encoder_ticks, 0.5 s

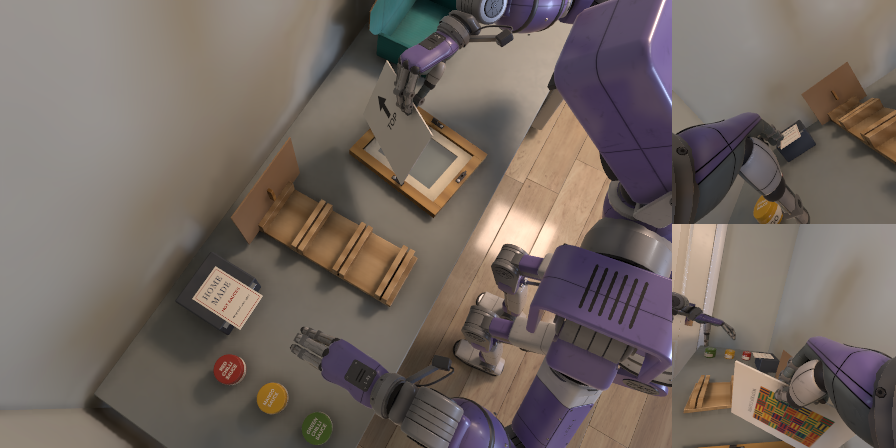R joints 98 56 -56 111 114 -45 -11, 495 -51 1024, -7 59 -81, 53 71 47, 0, tips 15 42 124, 21 54 125, 7 52 126, -10 34 65. L joints 14 36 55 137 63 -77 -2, 398 412 954, 42 0 -91, -91 0 -42, 96, tips 15 12 123, 21 -106 124, 4 -106 125, -13 -107 122. Torso joints 350. Base. Camera 336 469 1806, 19 -29 -94, -86 -51 -2
3158,2683,1409,3306,3349,1537,1925,0,15,42,124,21,54,125,7,52,126,-10,34,65,2211,2452,2672,3604,2761,1168,2025,96,15,12,123,21,-106,124,4,-106,125,-13,-107,122,350,0,0,2048

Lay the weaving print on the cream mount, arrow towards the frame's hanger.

2894,2850,1549,3441,3563,1599,1587,0,20,79,102,20,36,116,4,32,113,-10,34,65,2210,2451,2671,3604,2759,1169,2025,96,15,12,123,21,-106,124,4,-106,125,-13,-107,122,350,0,0,2048
